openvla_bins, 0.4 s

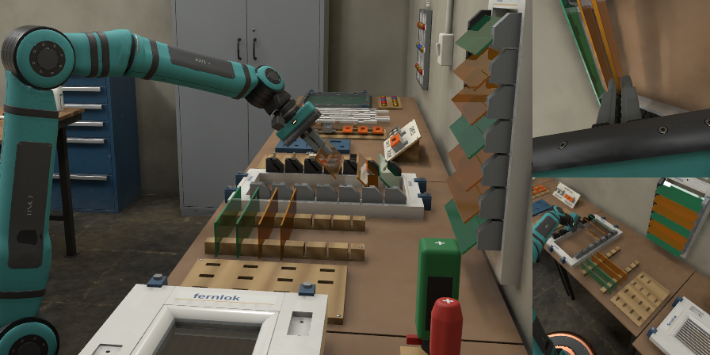R 147 -63 1650, 70 72 3, -70 66 28, 4. Base. Camera 483, -1 -97 -26

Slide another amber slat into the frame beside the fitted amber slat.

132 132 128 128 130 127 0 128 128 128
